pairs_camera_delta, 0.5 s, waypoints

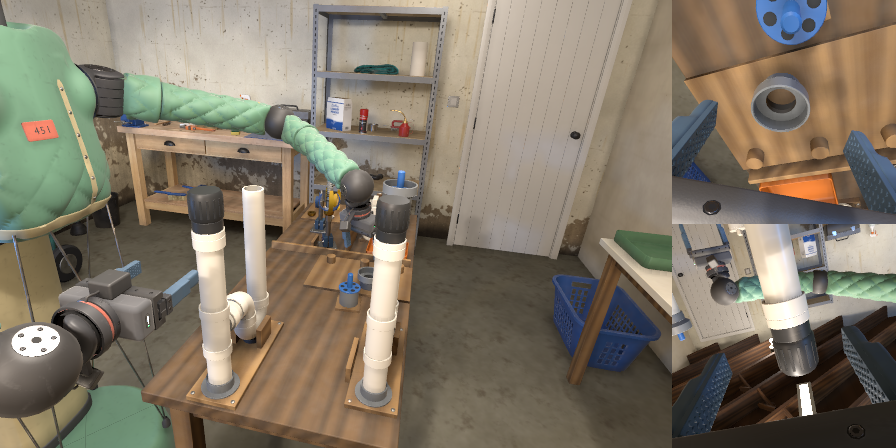R -258 75 575, 21 -33 92, -98 -13 18, 86. L 76 73 1138, 10 83 55, -75 -31 59, 98. Base. Camera 655, 5 -92 -38

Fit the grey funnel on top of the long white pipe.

R: position x=+0 y=+0 z=+0 | L: position x=+28 y=+77 z=+79 rotation rx=+0.8 ry=-7.5 rz=-4.8
